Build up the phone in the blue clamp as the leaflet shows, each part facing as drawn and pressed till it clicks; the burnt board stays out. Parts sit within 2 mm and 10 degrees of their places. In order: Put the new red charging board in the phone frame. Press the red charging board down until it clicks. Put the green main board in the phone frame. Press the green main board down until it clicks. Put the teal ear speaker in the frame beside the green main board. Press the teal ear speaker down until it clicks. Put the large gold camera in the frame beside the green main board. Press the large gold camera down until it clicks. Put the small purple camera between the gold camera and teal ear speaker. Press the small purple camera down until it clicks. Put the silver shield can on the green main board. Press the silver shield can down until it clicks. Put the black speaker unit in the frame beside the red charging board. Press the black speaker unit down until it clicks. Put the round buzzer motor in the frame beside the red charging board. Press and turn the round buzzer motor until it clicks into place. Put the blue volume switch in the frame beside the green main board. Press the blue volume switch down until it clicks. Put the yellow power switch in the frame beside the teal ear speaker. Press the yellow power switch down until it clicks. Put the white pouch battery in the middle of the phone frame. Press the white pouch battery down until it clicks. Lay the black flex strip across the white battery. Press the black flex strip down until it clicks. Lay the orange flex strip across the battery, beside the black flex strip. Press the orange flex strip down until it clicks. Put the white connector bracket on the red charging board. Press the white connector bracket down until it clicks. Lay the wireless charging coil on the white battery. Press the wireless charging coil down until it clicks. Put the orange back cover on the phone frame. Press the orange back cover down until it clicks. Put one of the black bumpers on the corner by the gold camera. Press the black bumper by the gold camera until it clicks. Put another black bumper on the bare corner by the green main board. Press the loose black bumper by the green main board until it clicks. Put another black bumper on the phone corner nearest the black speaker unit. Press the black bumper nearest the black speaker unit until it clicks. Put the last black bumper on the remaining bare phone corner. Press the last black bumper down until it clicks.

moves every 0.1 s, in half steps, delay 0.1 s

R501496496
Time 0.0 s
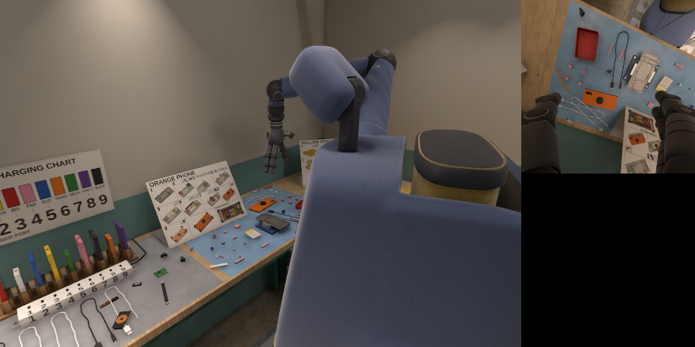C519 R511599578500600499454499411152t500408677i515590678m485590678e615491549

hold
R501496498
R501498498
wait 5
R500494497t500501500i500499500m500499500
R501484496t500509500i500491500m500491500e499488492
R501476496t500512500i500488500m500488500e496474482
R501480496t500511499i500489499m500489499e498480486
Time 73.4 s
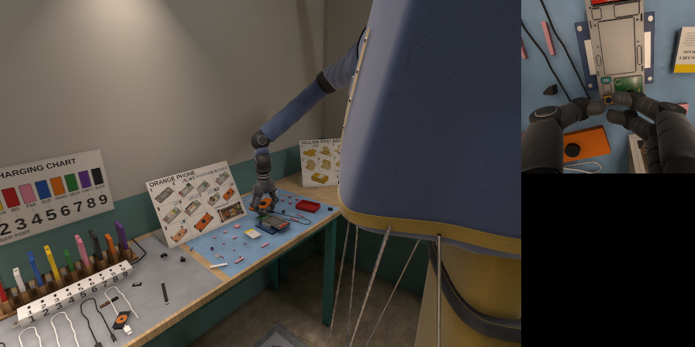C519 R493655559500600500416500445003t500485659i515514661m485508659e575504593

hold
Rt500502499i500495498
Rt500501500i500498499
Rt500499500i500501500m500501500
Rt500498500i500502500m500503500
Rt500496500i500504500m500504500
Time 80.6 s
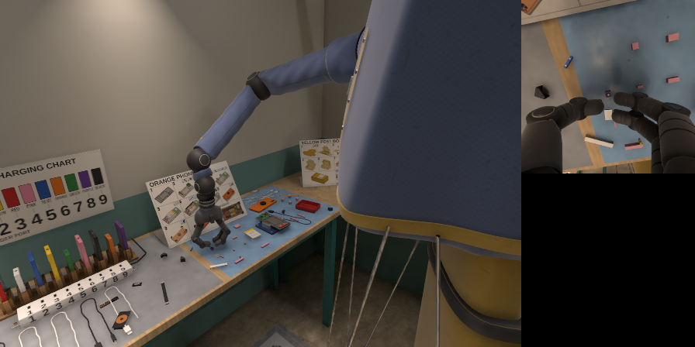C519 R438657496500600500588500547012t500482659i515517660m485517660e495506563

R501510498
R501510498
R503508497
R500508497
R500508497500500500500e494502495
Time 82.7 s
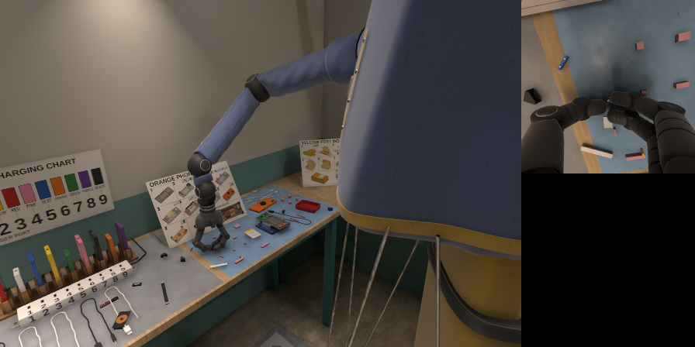C519 R438661496500600500587500548002t500487659i515513661m485509659e494507561

hold
hold
R500478497
R504460501
R521444516
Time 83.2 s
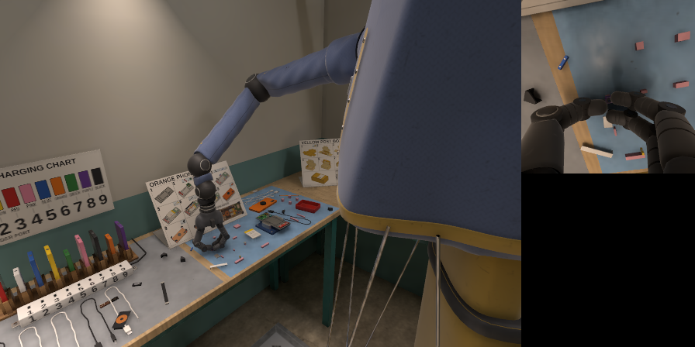C519 R438659496500600500587500548001t500487659i515513661m485508659e495505562

R542444534
R565456560
R586478575
R593490585e598480562
R593494585
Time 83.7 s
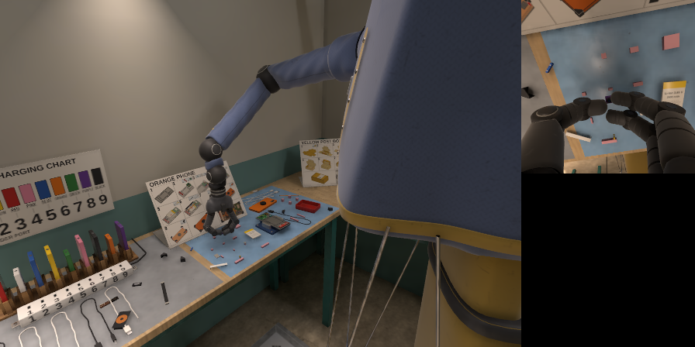C519 R453649510499600500588501548001t500487658i515513661m485508659e514497577

R590494582
R593494585
R595492586
R593492585e616482538
R593494582t500503499i500494497
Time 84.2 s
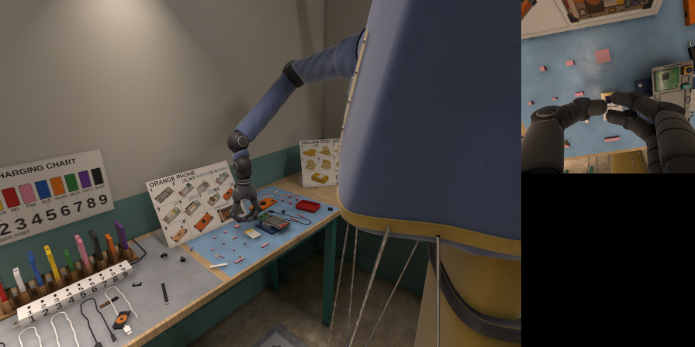C519 R477648533499600500587501549001t500487658i515513661m485508659e545493590

R590494582
R583502573e619510519
R565506560501500498500e604526512
R542518537e565532504
R520522517e528522501
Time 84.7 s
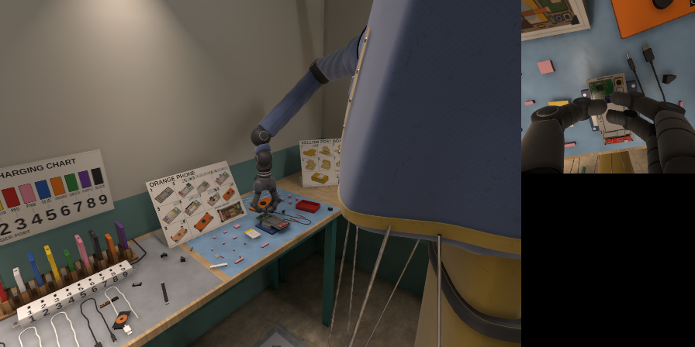C519 R497649551500600500587500548001t500487659i515513661m485508659e572496594

R505516504
hold
hold
hold
hold
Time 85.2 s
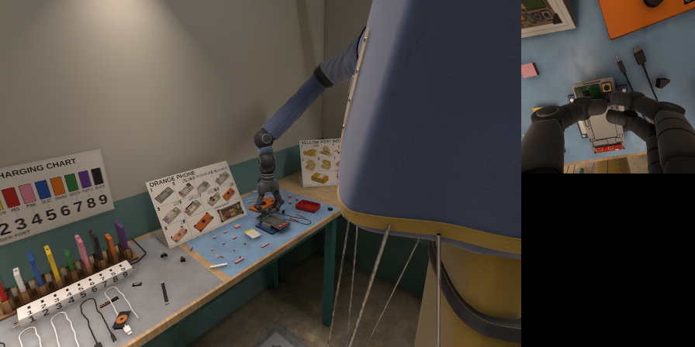C519 R498652553500600500587500548001t500487659i515513661m485508659e572497594

hold
hold
hold
hold
R500504497500494500500
R500512497500490500500
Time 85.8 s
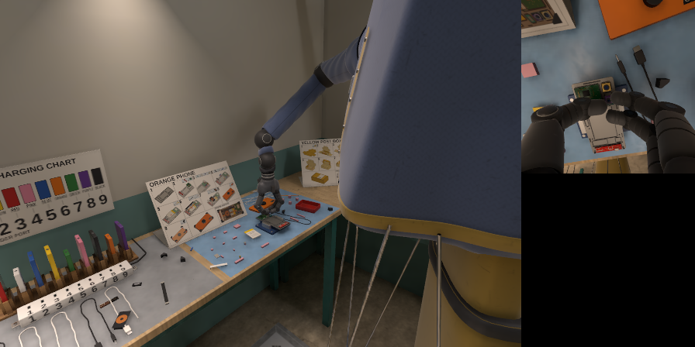C519 R498652553500600500587500549001t500487659i515513661m485508659e572497594

R503510497500492500500
R503502497
hold
hold
R501498498
R501500498
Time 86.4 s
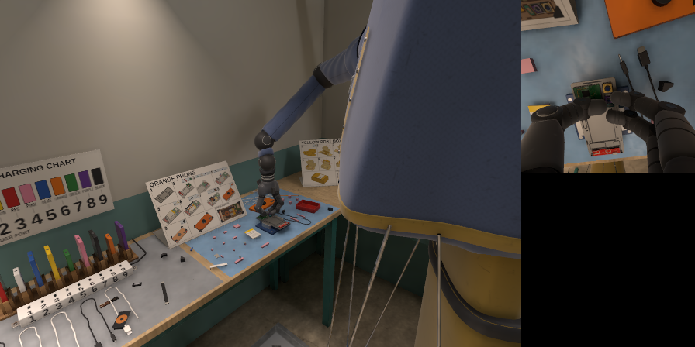C519 R498654553500600500585500553001t500487659i515513661m485508659e571498594

R501502498
R500502497
hold
hold
hold
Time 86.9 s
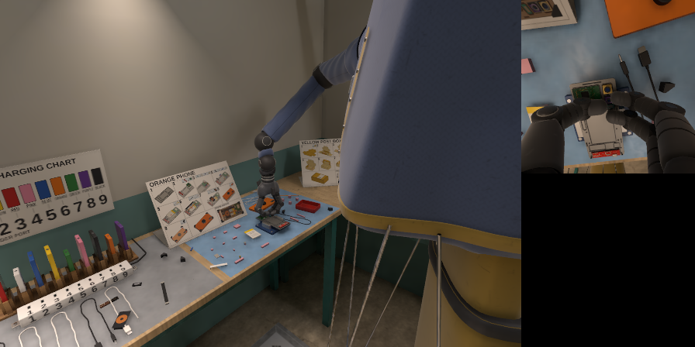C519 R498655553500600500585500553001t500487659i515513661m485508659e571498594

Rt500502499i500497498
Rt500499500i500499500
Rt500498500i500502500m500502500
Rt500497500i500503500m500503500
Rt500497500i500504500m500504500
Ri500501500m500505501
Ri500500499
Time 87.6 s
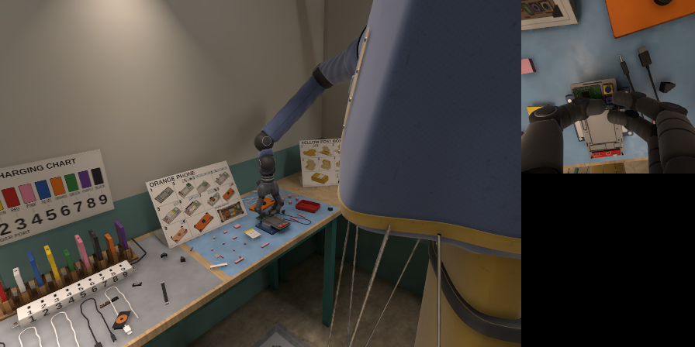C519 R498655553500600500585500553007t500484659i515516661m485511659e571498594

Ri500499499m500503501
R503494497
R503490497i500499500
R505488504
R511488515
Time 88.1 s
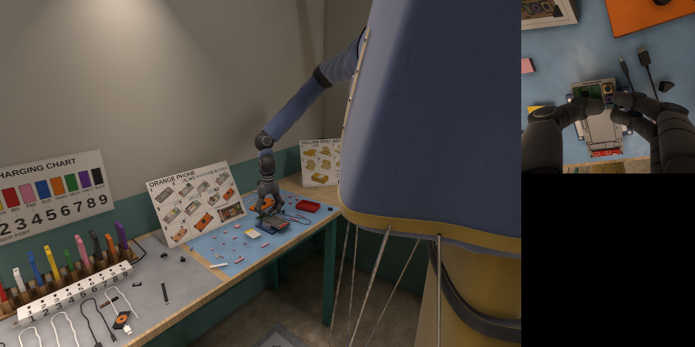C519 R498654553500600500585500553009t500484659i515515660m485514660e572498594

R515492519
R514496515
R508504507
R502510501
R500514497
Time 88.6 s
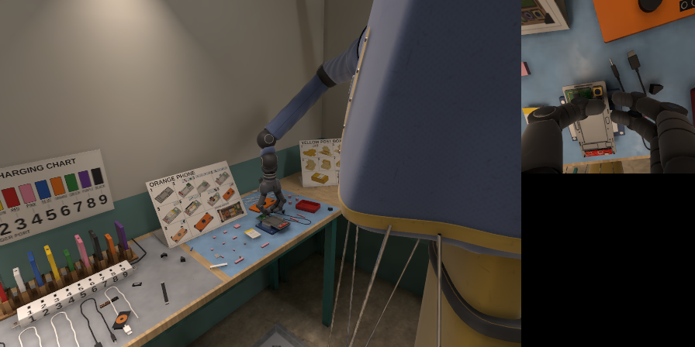C519 R501654556500600500585500553008t500484659i515515660m485514660e575497594

R501516498
R503516500
hold
R504508501t500497505
R506500500t500496506
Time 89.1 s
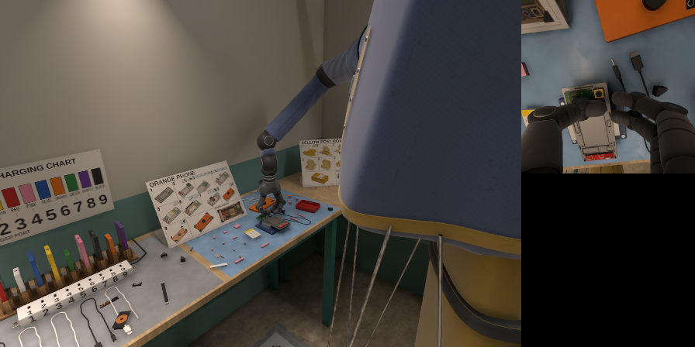C519 R500655556500600500585501553006t500486655i515515660m485514660e574498594

R506492500t500496506
R503482500t500496506
R501482498
R501486496t500499501
Rt500502498
